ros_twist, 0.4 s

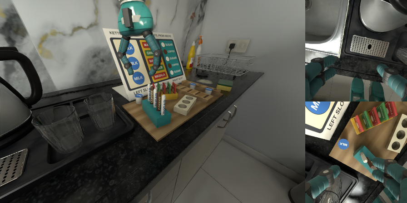R 448 -222 144, -4 -6 -100, -79 -60 7, 53, tips 0 -36 146, 12 35 146, -12 35 147. L 410 207 219, 1 0 -100, 19 -98 1, 70, tips 0 44 146, 12 -42 147, -12 -42 147. Base. Head -38 30. Camera 179 -56 214, 68 -53 -50, -62 -79 0

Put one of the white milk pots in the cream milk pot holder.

right_twist: {linear: {x: 0.095, y: -0.009, z: -0.142}, angular: {x: 0.08, y: 0.00, z: 0.10}}
right_gripper: {position: 0.054}
right_thumb: {thumb_x: 0.000, thumb_y: 0.000, thumb_z: 0.000}
right_index: {index_x: 0.000, index_y: 0.000, index_z: 0.000}
right_middle: {middle_x: 0.000, middle_y: 0.000, middle_z: 0.000}
left_twist: {linear: {x: 0.000, y: 0.000, z: 0.000}, angular: {x: 0.00, y: 0.00, z: 0.00}}
left_gripper: {position: 0.070}
left_thumb: {thumb_x: 0.000, thumb_y: 0.000, thumb_z: 0.000}
left_index: {index_x: 0.000, index_y: 0.000, index_z: 0.000}
left_middle: {middle_x: 0.000, middle_y: 0.000, middle_z: 0.000}
cmd_vel: {linear: {x: 0.000, y: 0.000}, angular: {z: 0.000}}
head: {pan: 0.00, tilt: 0.00}
